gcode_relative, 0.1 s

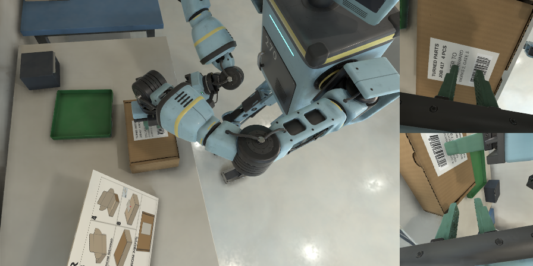R 474 12 154, 83 -22 -52, 52 -4 85, 27. L 561 84 111, 1 -1 -100, -100 8 -1, 28. Base. Camera 620 482 859, -24 -39 -89, -95 29 13

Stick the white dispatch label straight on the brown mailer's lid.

T1 G91 G1 X-3.8 Y-18.2 Z6.6 A1.1 B0.1 C1.8 S34.1
T2 G91 G1 X-1.4 Y0.3 Z-4.8
